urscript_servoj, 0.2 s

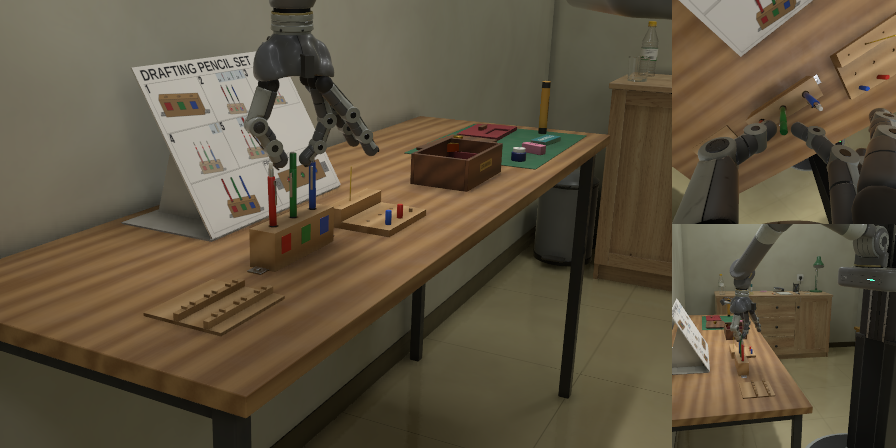R joints -1 67 -49 103 -95 -52 -100, 484 -330 158, 0 -5 -100, -89 -46 2, 18, tips 0 -22 176, 30 114 166, 0 20 178, -30 113 166. Torso joints 960. Base. Camera 361 893 417, 5 -96 -29, -100 -5 1
servoj([-0.0246, 1.1777, -0.8596, 1.8049, -1.6583, -0.9095, -1.7410])
rq_move(224)
set_thumb([0.000, -0.022, 0.176])
set_index([0.030, 0.114, 0.166])
set_middle([0.000, 0.020, 0.178])
set_ring([-0.030, 0.113, 0.166])
set_torso([0.960])
set_base([0.000, 0.000, 0.0000])

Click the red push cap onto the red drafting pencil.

servoj([-0.0317, 1.1587, -0.8729, 1.8150, -1.6710, -0.9208, -1.7323])
rq_move(223)
set_index([0.030, 0.123, 0.159])
set_ring([-0.030, 0.124, 0.158])
set_base([0.000, 0.000, -0.0002])
